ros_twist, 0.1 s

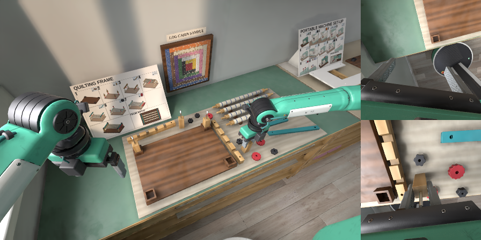R 425 -367 70, 0 0 -100, -30 -95 0, 27. L 585 157 314, 0 0 -100, -71 -71 0, 110. Base. Camera 296 112 709, 52 -42 -75, -67 -74 -5

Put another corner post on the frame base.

right_twist: {linear: {x: 0.003, y: 0.023, z: 0.119}, angular: {x: 0.00, y: 0.00, z: 0.00}}
right_gripper: {position: 0.000}
left_twist: {linear: {x: 0.000, y: 0.000, z: 0.000}, angular: {x: 0.00, y: 0.00, z: 0.00}}
left_gripper: {position: 0.110}
cmd_vel: {linear: {x: 0.000, y: 0.000}, angular: {z: 0.00}}
